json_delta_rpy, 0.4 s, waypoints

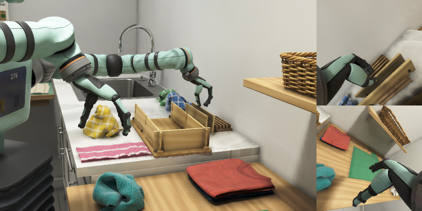R 463 -166 203, 0 0 -100, 100 0 0, 81, tips 13 -10 103, 18 89 104, 3 90 105. L 610 484 98, 0 0 -100, -84 -54 0, 15, tips 12 -25 105, 18 -53 105, 4 -53 105. Base. Camera 721 -806 443, -21 94 -27, 97 23 3

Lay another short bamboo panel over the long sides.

{"right": {"position": {"x": 0.5, "y": -0.6, "z": -0.4}}, "left": {"position": {"x": 0.4, "y": 2.6, "z": -4.0}, "rotation": {"roll": -0.1, "pitch": 0.3, "yaw": -0.7}, "grip": 0.20, "thumb": {"thumb_x": 0.2, "thumb_y": 0.0, "thumb_z": 0.0}, "index": {"index_x": 0.0, "index_y": -0.4, "index_z": 0.4}, "middle": {"middle_x": -0.9, "middle_y": -0.1, "middle_z": -0.1}}, "base": {"forward": 0.7, "left": 0.0, "turn_left": 0.0}}
